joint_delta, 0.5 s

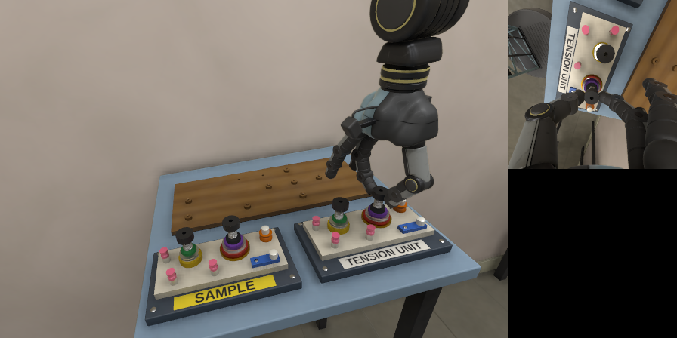R joints 51 17 23 134 -13 30 2, 447 -223 96, 1 0 -100, 94 -33 1, 21, tips 0 -24 175, 30 96 176, 0 20 178, -30 95 176. Torso joints 523. Base. Camera 307 201 382, 64 -59 -50, -71 -70 -8

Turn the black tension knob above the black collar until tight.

R505488505498511513491517t500490500i500513493m500511500r500514493
